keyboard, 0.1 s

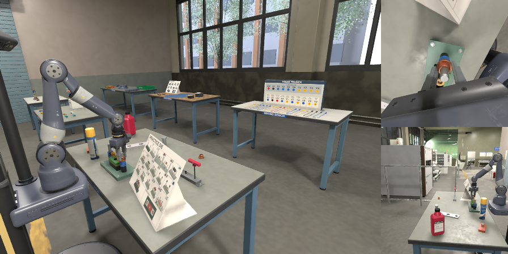R -401 470 1039, 0 100 0, -31 0 -95, 36. Base. Camera 580, -1 29 96, 100 4 0

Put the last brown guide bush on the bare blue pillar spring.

> r11
